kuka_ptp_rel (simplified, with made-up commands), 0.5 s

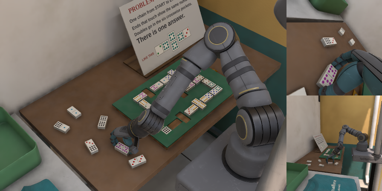R joints 33 65 59 129 -135 52 108, 426 164 19, 0 0 -100, 98 18 0, 55, tips 13 5 105, 18 73 106, 4 72 105. Torso joints 586. Base. Camera -162 646 1017, 51 -50 -70, -70 -71 0

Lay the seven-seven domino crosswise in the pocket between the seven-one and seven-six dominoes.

PTP_REL {A1 -0.11, A2 0.30, A3 -0.34, A4 -0.03, A5 -0.51, A6 0.08, A7 0.28}
GRIP(34.2)
SET_thumb({thumb_x 1.1, thumb_y 14.7, thumb_z -1.9})
SET_index({index_x 0.0, index_y -9.3, index_z -1.0})
SET_middle({middle_x 0.0, middle_y -4.5, middle_z -0.9})
